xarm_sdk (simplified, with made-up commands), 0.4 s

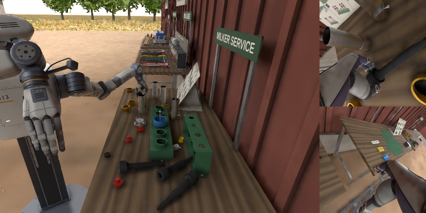R 509 91 329, 0 0 -100, 100 0 0, 96, tips 15 -12 123, 21 106 124, 4 106 125, -13 107 122, -28 104 102. L -289 735 48, -32 -31 -90, -17 -91 38, 29, tips 14 -25 123, 25 -70 125, 6 -69 124, -11 -43 56, -22 -42 51. Base. Camera 1042 86 641, -76 48 -43, 53 85 1
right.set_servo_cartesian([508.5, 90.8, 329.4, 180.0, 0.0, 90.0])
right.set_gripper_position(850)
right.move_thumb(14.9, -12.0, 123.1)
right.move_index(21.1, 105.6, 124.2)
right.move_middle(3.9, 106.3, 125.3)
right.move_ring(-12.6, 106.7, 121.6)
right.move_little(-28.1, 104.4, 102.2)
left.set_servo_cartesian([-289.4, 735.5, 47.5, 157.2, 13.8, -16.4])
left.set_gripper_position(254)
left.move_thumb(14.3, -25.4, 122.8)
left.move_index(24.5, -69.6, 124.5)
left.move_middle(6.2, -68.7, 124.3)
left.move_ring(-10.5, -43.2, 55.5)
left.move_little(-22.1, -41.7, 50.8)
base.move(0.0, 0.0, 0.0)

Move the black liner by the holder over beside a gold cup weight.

right.set_servo_cartesian([508.5, 90.7, 329.4, 180.0, -0.1, 90.0])
left.set_servo_cartesian([-289.7, 734.7, 37.2, 157.3, 13.8, -16.4])
left.set_gripper_position(126)
left.move_thumb(20.5, -64.4, 105.8)
left.move_index(21.2, -46.7, 116.5)
left.move_middle(5.5, -51.4, 117.9)
left.move_ring(-10.7, -43.6, 55.3)
left.move_little(-21.6, -41.6, 50.7)
base.move(-0.1, 0.0, 0.0)
